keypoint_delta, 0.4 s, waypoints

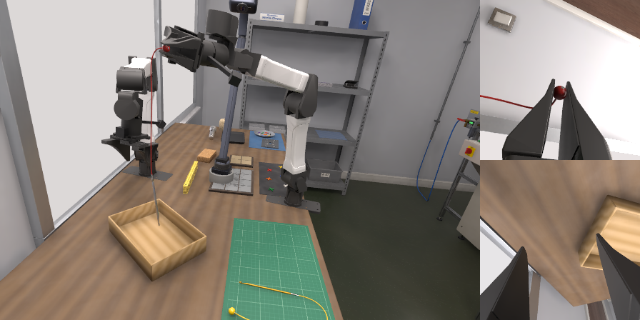R -294 360 798, -5 99 -15, 95 1 -30, 75. L -136 14 542, -63 -10 -77, 22 -97 -5, 12. Camera 511, 3 38 92, 100 -9 0

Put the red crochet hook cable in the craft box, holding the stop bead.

R500500500500500500500500500 L501499501499505499501496499
